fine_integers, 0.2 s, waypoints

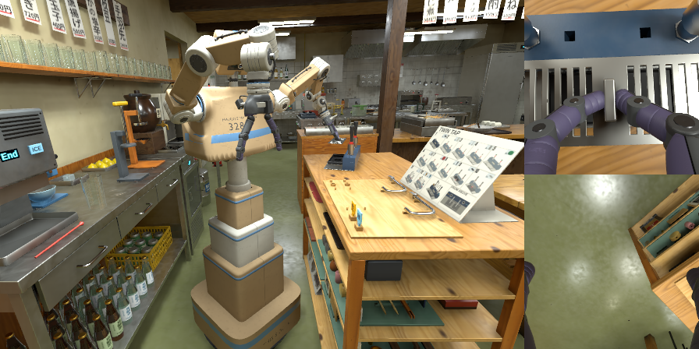R 488 -283 1140, 0 0 -100, 0 100 0, 126, tips 0 -74 146, 0 74 147. L 144 677 1003, 46 18 -87, 38 -92 1, 4, tips 0 9 146, 0 -11 146. Base. Camera 1016 -768 1296, -70 65 -30, 69 73 -4
48837,-28278,113974,18,-31395,11,12610,0,-7441,14611,0,7366,14673,14429,67676,100332,-28921,-5762,-7736,358,0,915,14583,0,-1104,14598,0,0,0

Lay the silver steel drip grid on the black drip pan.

48825,-28278,113942,16,-31405,0,12610,0,-7436,14613,0,7360,14675,14647,67547,94778,-29398,-6051,-6731,0,0,-1065,13517,0,1810,12981,-20,3,13
